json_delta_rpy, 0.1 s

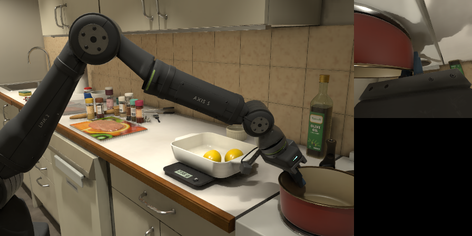R 764 145 55, 55 18 -81, -45 89 -10, 6. Camera 521 -623 430, -9 96 -26, 100 9 -2

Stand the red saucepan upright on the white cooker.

{"arm": {"grip": 0.29}}
